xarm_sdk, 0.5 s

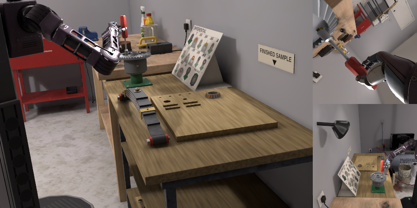R 583 -41 299, 99 8 15, -7 100 -3, 22, tips 18 22 104, 22 58 106, 5 57 107, -9 37 47, -19 35 42. Base. Camera -660 -1612 514, 64 70 -31, 72 -69 -7
arm.set_servo_cartesian([582.5, -41.0, 299.4, -10.3, 81.0, -6.0])
arm.set_gripper_position(236)
arm.move_thumb(17.5, 22.4, 104.4)
arm.move_index(21.7, 57.5, 106.4)
arm.move_middle(4.7, 57.2, 107.1)
arm.move_ring(-8.5, 36.5, 46.8)
arm.move_little(-18.8, 35.4, 42.5)
base.move(0.0, 0.0, 0.0)

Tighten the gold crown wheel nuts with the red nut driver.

arm.set_servo_cartesian([583.1, -40.9, 294.5, -11.5, 81.5, -11.2])
arm.set_gripper_position(75)
arm.move_thumb(17.1, 43.5, 97.3)
arm.move_index(20.0, 44.7, 102.9)
arm.move_middle(4.7, 45.2, 102.8)
arm.move_ring(-8.6, 36.6, 46.7)
arm.move_little(-18.5, 35.5, 42.4)
base.move(0.1, 0.2, 0.0)
